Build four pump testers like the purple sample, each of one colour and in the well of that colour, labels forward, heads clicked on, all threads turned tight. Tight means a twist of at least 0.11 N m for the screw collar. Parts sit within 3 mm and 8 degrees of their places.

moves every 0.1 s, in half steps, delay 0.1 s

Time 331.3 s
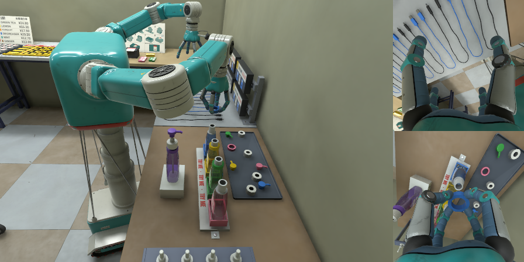C535 R519597418499600500594501467031t500478623i522500623m500522623r478500623e487551354 L496580537499600500530500405126t500573623i573500623m500427623r427500623e443537584

R499568499
R497556500
R497544500
R499538501
R500532500
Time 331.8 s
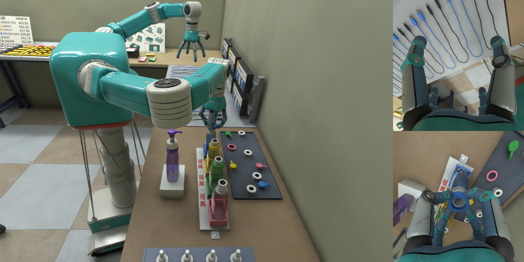C535 R519613418499600500594501467031t500478623i522500623m500522623r478500623e488557353 L496580536499600500530500405126t500573623i573500623m500427623r427500623e443537584

R499518499
hold
Ri469500481m499468481
hold
Rt500518491i476500487m499475487r525500486
Rt500506498i491500497m500491497r509500497
Rt500499500i501500500m500501500r499500500
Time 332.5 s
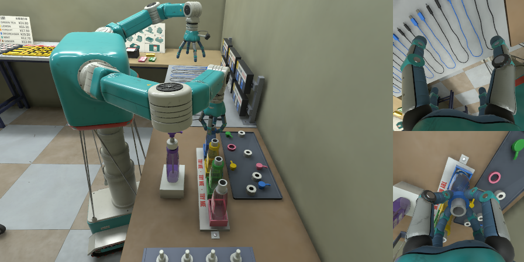C535 R519617418499600500594501467032t500478623i523500623m500523623r478500623e488558353 L496580537499600500530500405126t500573623i573500623m500427623r427500623e443537584

Rt500498500i502500500m500502500r498500500
Rt500497500i503500500m500503500r497500500
Rt500496500i503500500m500503500r497500500
Rt500493500i507500500m500507500r492500500
Rm500506500r494500500
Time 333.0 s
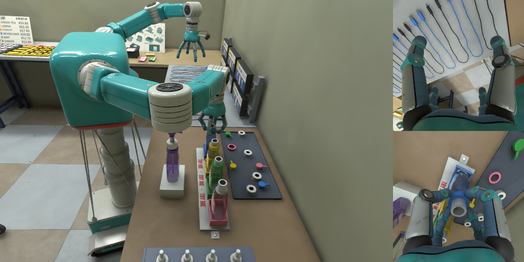C535 R519617418499600500594501467042t500472623i528500624m500528623r473500624e488558353 L496580536499600500530500405126t500573623i573500623m500427623r427500623e443537584

hold
hold
R497494500
R497470500
R501446501500502500500
R510444505500506500500
